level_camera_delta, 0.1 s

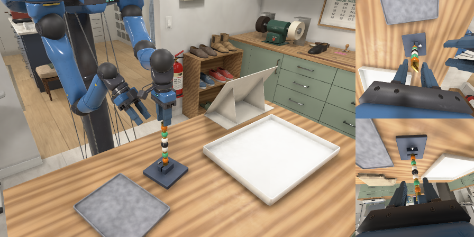R -136 489 798, 60 73 -33, 49 0 87, 42. L -50 463 750, 0 100 0, -56 0 83, 35. Base. Camera 730, 0 52 85, 100 0 0

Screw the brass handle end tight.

R500500500 L500500500499446500500 B500500500
